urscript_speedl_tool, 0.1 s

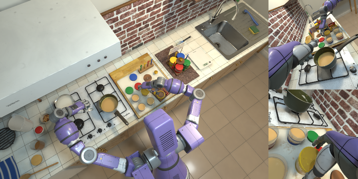R 104 1324 559, 0 100 0, -97 0 26, 92, tips 15 -7 124, 25 100 125, 7 100 126, -10 40 63. L -345 1110 312, 8 100 5, -66 9 -75, 0, tips 65 -95 80, 23 -80 105, 5 -84 111, -13 -79 106. Base. Camera 1411, 1 92 40, 100 -1 0

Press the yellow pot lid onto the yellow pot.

speedl(in_tool([0.000, 0.000, 0.000, 0.00, 0.00, 0.00]), a=5) # right
rq_move(20) # right
set_thumb([0.000, 0.000, 0.000]) # right
set_index([0.000, 0.000, 0.000]) # right
set_middle([0.000, 0.011, -0.001]) # right
set_ring([0.000, 0.000, 0.000]) # right
speedl(in_tool([0.000, 0.000, 0.000, 0.00, 0.00, 0.00]), a=5) # left
rq_move(255) # left
set_thumb([0.000, 0.000, 0.000]) # left
set_index([0.000, 0.000, 0.000]) # left
set_middle([0.000, 0.000, 0.000]) # left
set_ring([0.000, 0.000, 0.000]) # left
set_base([0.000, 0.000, 0.00])
